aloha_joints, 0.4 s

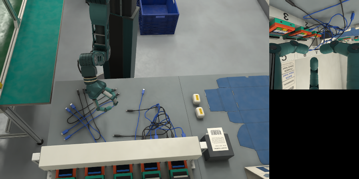R joints -12 3 135 12 -96 -102, 416 210 170, 14 82 -56, -76 45 47, 27, tips 0 -22 137, 19 11 136, -19 11 137. Torso joints 646. Base. Camera 838 427 1086, -50 -15 -85, -35 94 4
[-0.208, 0.057, 2.350, 0.211, -1.677, -1.775, 0.18, 0.000, -0.022, 0.137, 0.019, 0.011, 0.136, -0.019, 0.011, 0.137, 0.646, 0.000, 0.000, 0.000]

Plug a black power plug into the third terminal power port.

[-0.202, 0.141, 2.241, 0.197, -1.669, -2.082, 0.18, 0.000, -0.022, 0.137, 0.019, 0.011, 0.136, -0.019, 0.011, 0.137, 0.646, 0.000, 0.000, 0.000]
